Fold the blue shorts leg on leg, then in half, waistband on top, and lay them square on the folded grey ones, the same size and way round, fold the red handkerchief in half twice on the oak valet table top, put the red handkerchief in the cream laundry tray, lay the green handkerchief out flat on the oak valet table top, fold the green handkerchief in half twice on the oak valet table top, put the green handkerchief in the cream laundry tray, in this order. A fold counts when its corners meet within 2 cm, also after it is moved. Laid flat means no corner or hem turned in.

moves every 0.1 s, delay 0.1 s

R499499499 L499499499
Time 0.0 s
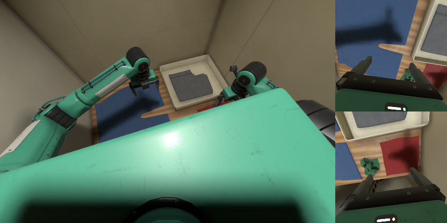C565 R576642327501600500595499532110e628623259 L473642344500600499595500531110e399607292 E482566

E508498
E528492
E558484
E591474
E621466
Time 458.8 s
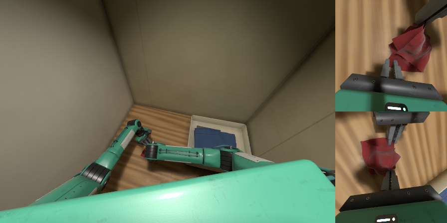C551 R484707327505594533546468583003e572640294 L469723348540589477451500413011e428640275 E491552

R501494497
R501494497
R501494496
R502494496 L501502498
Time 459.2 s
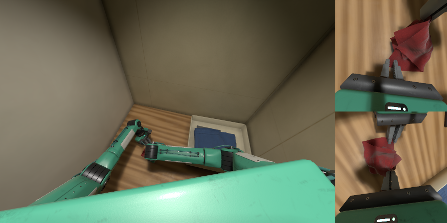C551 R485704326505594533546468583003e573640294 L469723348540589477451500413011e428640275 E491552

R502496497
hold
L500501499
R500499500
L500502498
hold
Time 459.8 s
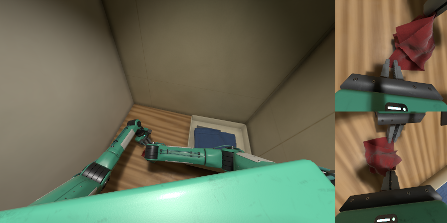C551 R485703326505594533546468583003e573640294 L469723348540589477451500413011e428640275 E491552

hold
R500498498
R500497496
R500496494
R500496494
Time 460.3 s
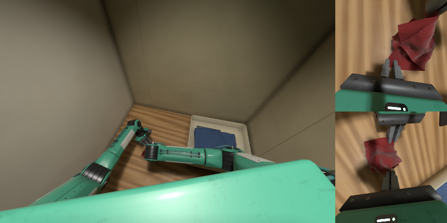C551 R485703325505594533546468583003e573640294 L469723348540589477451500413011e428640275 E491552

R500496494
R499496494
R499496495
R499496495
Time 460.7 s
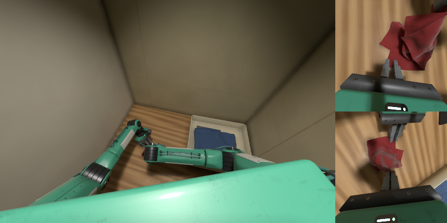C551 R484701323505594534546468583003e573641293 L469723348540589477451500413011e427640275 E491552

R500496494e500498503
R500496494
R500497496
hold
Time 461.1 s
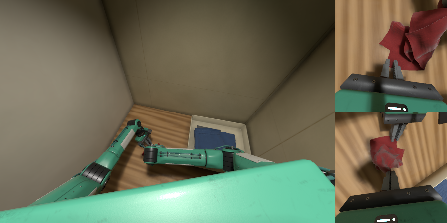C551 R484700321505594533546468583003e574641294 L469723348540589477451500413011e427640276 E491552

hold
hold
hold
R497499497501500499508
R494499494503500499500
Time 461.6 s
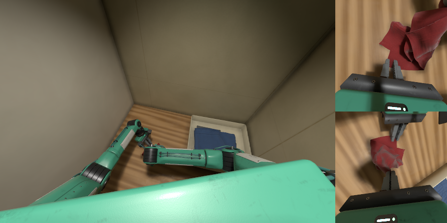C551 R484700320506594534546467583002e573641294 L468723348540589477451500413011e427640275 E491552

R492500491505500498500
R490501489506499497500
R489502487507499496500
R489502487507500496500
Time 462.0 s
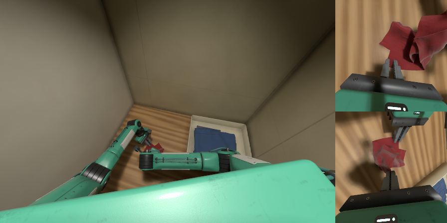C551 R480700317508591540544461581002e569642292 L469723348540589477451500413011e427640276 E491552

R490503486507500496500
R490504487507500497500
R491506486506500497500
R492507486505500497500
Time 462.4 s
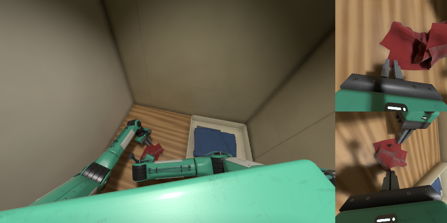C551 R476702311514586550542449575002e560644288 L469723348540589477451500413011e428640276 E491552

R492508487505500497500
R492509487506500497500
R492509488505500497500
R492509488504500498500
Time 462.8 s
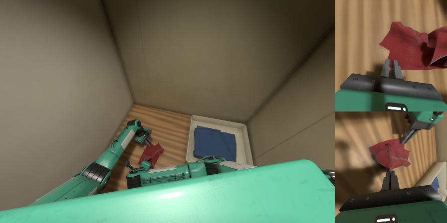C551 R472706306518581556539442571002e554646284 L469723348540589478451500413011e428640276 E491552

R492510488504500498500
R493511488504500498500
R494510490504500498500
R494509491503500499500
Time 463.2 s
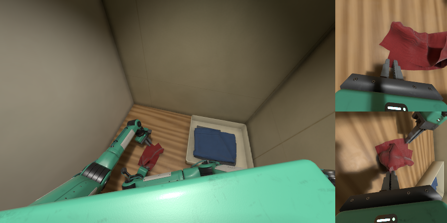C551 R469710302520577560538437568002e549646281 L469723348540589478451500413011e428640276 E491552

R496507493503499499500
R497505495
R499503497501500499500
hold
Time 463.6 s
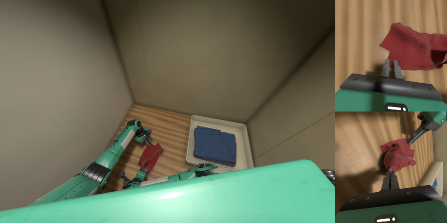C551 R467713299521575563536434566002e545647277 L469723348540589478451500413011e428640276 E491552

hold
hold
hold
hold
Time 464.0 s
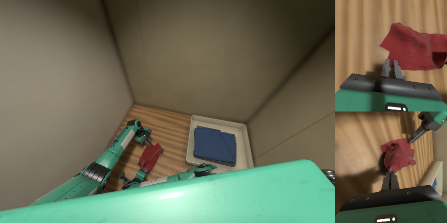C551 R468713299521575563536434566002e544647277 L469723348540589478451500413011e428640276 E491552

hold
hold
hold
hold
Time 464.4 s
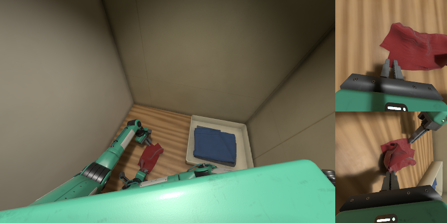C551 R468713299521575563536434566002e544647277 L469723348540589478451500413011e428640276 E491552

hold
R500500499500500501500
R499501497500499502500
R498502495499498503500
R498503494499498503500e502500502
R498503494499499503500
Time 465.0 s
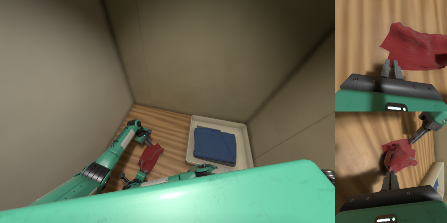C551 R467714298518576563537436567002e545647277 L469723348540589478451500413011e428640276 E491552

R498503494500499503500
R498503494499498503500
R499503495
R499503495499499502500
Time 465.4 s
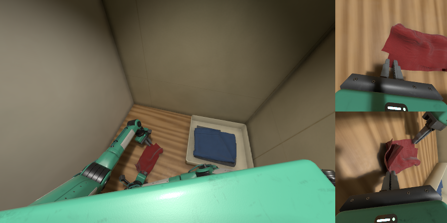C551 R466716296514577562538438568002e546647277 L469723348540589478451500413011e428640276 E491552

R498503495499499503500
R498503495499498503500
R499504495
R499504495499499502500
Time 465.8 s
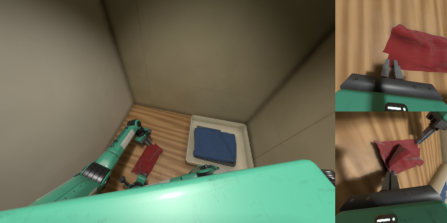C551 R465717294510578561539440570002e547648276 L469723348540589478451500413011e428640276 E491552

R499504495499499503500
R500504495499499503500
R500505496499499502500
R500504496499499502500
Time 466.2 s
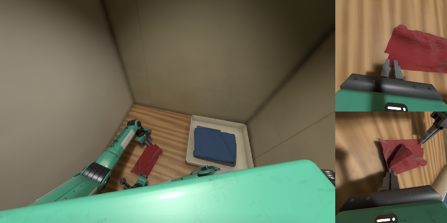C551 R465719292506579560540443571002e548648275 L469723348540589478451500413011e428640276 E491552

R500503497
R500501498
R500500499
hold
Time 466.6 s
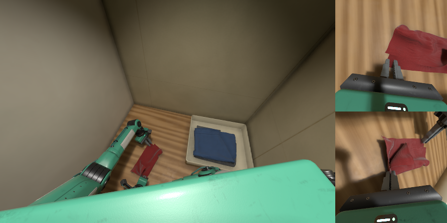C551 R464720291505580560540444572002e549648275 L469723348540589478451500413011e428640276 E491552

hold
hold
hold
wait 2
R502498501500500500512
